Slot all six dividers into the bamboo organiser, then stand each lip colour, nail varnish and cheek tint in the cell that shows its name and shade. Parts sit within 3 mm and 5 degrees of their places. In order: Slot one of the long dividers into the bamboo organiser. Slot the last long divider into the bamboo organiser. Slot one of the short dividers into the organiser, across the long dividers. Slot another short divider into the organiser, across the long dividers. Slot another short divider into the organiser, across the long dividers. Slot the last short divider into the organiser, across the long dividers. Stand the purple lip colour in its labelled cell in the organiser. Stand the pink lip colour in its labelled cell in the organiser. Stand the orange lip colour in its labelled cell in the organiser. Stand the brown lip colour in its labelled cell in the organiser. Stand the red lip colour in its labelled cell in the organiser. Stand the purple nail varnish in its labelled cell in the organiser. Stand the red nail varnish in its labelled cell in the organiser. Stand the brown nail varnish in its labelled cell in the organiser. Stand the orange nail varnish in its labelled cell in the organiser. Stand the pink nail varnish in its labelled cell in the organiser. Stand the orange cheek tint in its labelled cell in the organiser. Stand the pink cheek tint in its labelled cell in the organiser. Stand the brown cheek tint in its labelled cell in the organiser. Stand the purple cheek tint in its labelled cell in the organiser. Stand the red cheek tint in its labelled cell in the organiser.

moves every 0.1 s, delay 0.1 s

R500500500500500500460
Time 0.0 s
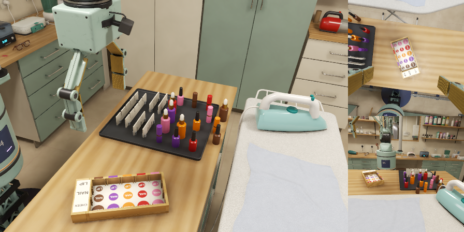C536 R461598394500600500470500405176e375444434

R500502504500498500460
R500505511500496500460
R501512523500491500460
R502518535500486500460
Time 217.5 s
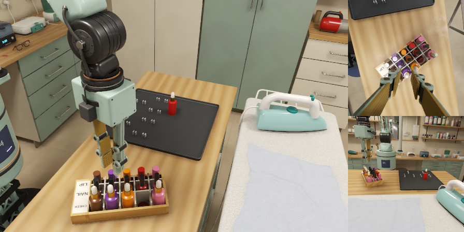C536 R466637389500600500581499441032e401458420

R517489553
R518494554
R518499555
R518502555
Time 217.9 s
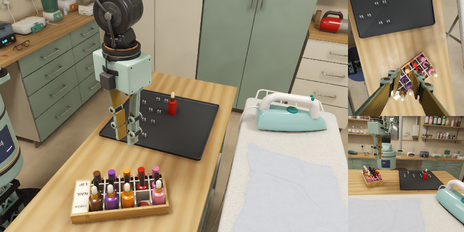C536 R474630413500600498581499441032e401455434

R517505555
R517506555
R518508555
R518508555
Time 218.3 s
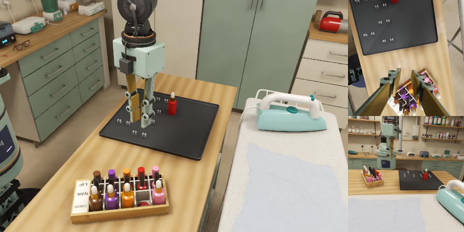C536 R481632435499600498581499441032e406456445

R518509555
R517509555
R518509555
R518508555
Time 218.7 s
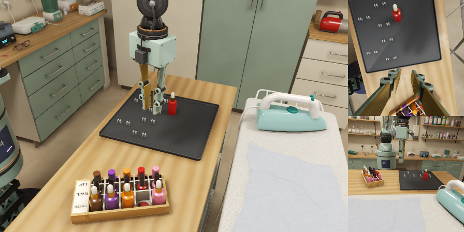C536 R489635458499600498581500441032e412460457

R517509555
R517509555
R517510555
R518510555
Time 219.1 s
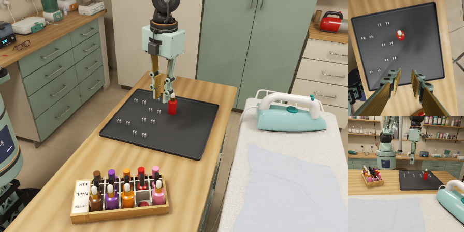C536 R495638478499600498581500441032e418465470

R518510554
R516510552
R514511545
R511510536
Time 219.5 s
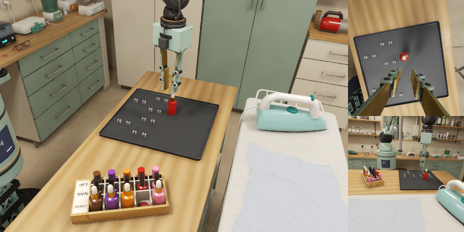C536 R503642502499600498581500441032e424471482

R507510523
R503510511
R502506504
hold
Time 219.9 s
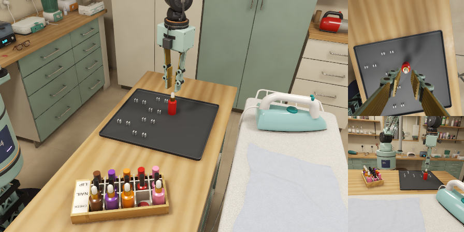C536 R506646510499600499581500441032e428476488

R500500500
hold
R500501500
R500506501
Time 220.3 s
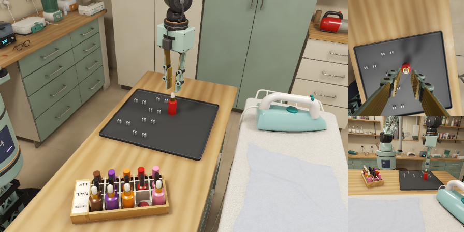C536 R506646510500600500581500441032e428476488

R500513501
R500522500
R500528500
R500525500
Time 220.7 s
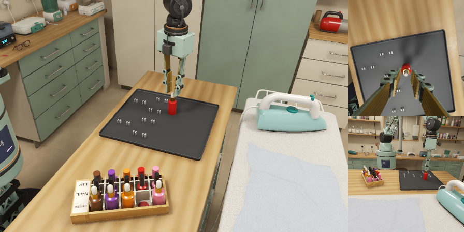C536 R506652511499600500581500441032e431478489

R499517500
R499508500
R500504500
hold
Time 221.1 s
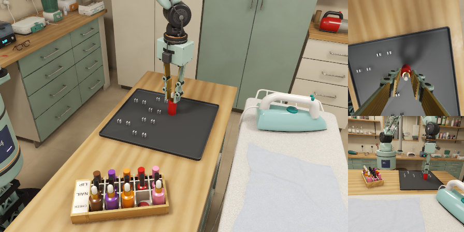C536 R506659511500600500581500441032e435482490

hold
R500500500500500500484
hold
hold
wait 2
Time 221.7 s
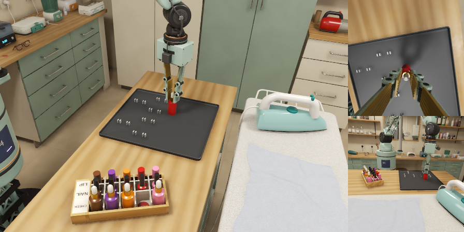C536 R506659511500600500581500441020e435483490

hold
R500500500500500500494
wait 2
R500493500
R500484499
R499471496
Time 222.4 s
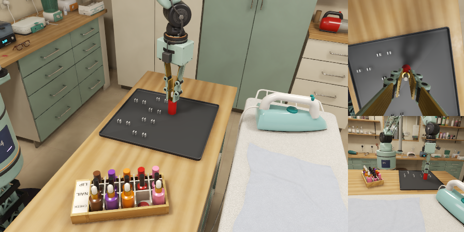C536 R506658511500600500581500441020e435482490

R498465490
R496471473
R493481455
R493488446
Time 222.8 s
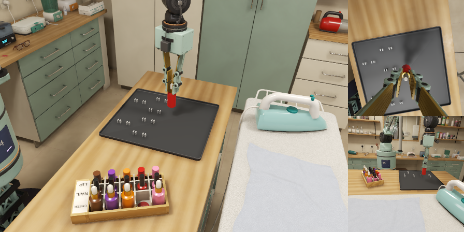C536 R505645503500600500581500441020e427474485

R491488445
R492489446
R491490445
R492490445
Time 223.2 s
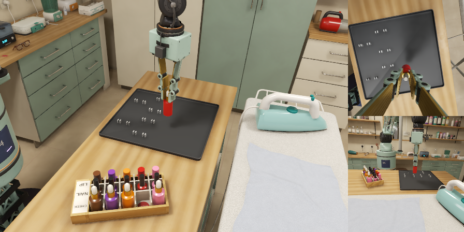C536 R501640480500600502581501441020e423468471

R491490445
R491490446
R492490446
R492491445
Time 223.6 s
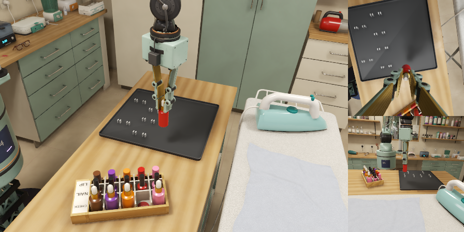C536 R497636457500600502581501441020e418464458

R492491445
R492490445
R492490446
R492491446
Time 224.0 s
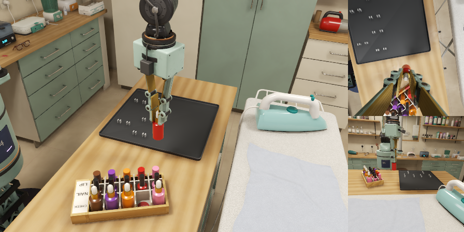C536 R493632434500600502581501441020e414462446

R491491445
R491491445
R492492445
R492492446
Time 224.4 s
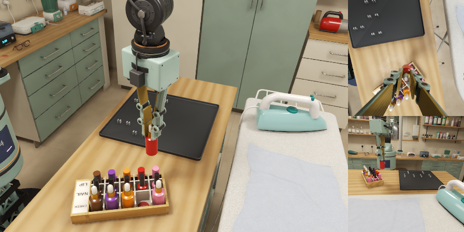C536 R489628411500600502581501441020e409460434

R493493448
R493495455
R495498464
R497502477
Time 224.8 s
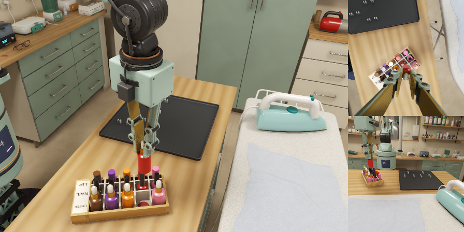C536 R486625391500600502581501441020e406460424

R499505489
R500505497
hold
hold
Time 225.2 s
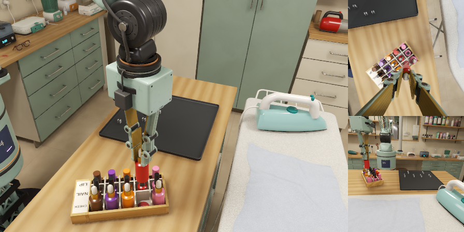C536 R485627386500600500581500441020e407462421

hold
R500506500
R500515500
R501529500
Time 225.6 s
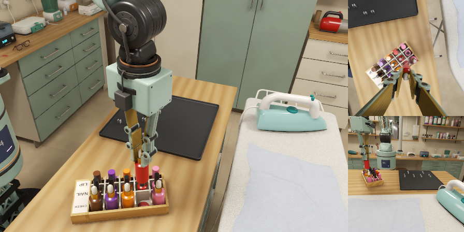C536 R485629386500600500581500441020e407462421

R501538500
R500541500
R500538500
R500532500
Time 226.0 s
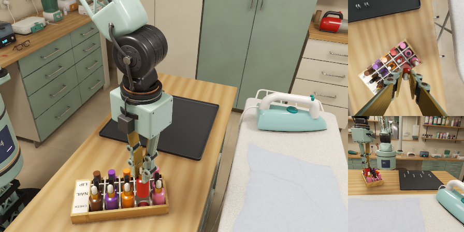C536 R485644386499600500581501441020e415469417

R500528500
R500522500
R499518500
R500511500
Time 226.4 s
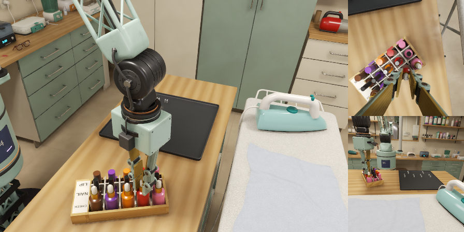C536 R486656386500600500581500441020e422475414

R499505500500500499510
R500501500500500500508
R500501500500500500500
hold
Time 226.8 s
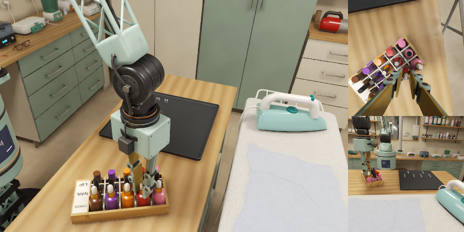C536 R485658386500600500581500441022e424476414

hold
hold
hold
R500492500
R500482500
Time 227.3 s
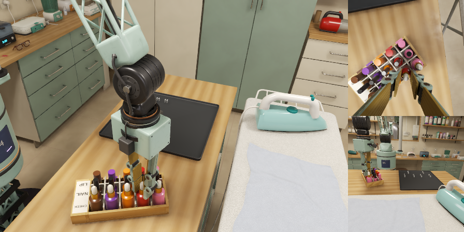C536 R485658386500600500581500441028e424476414

R499467501
R498457501500500500540
R493450502500500500540
R489448504500500501540
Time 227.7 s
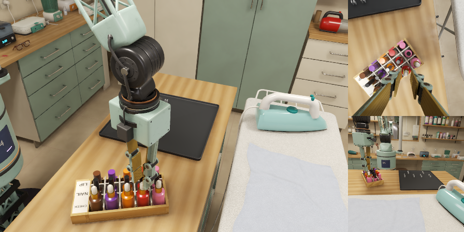C536 R485648386500600500581499441028e417469417

R488454505501500501540
R489464504501500501540
R492482502501500501540
R496495501500500501540
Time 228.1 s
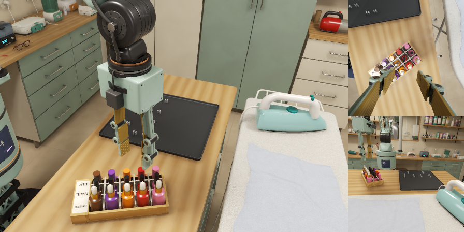C536 R481627388501600500581499441075e403459423

R499503500500500501540
hold
hold
hold
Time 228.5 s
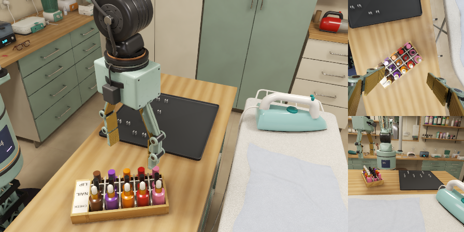C536 R479625389501600500581499441130e402458423

hold
hold
hold
hold
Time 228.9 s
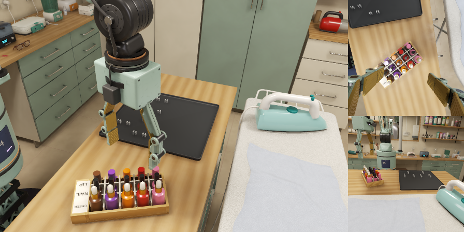C536 R479625389500600500581500441130e402458423

hold
hold
hold
hold
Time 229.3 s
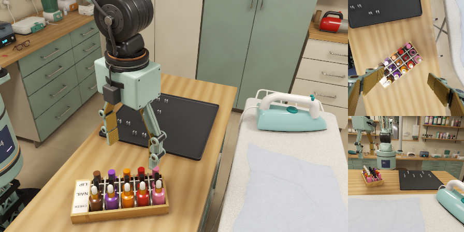C536 R479625389500600500581500441130e402458423

hold
hold
hold
hold
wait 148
done
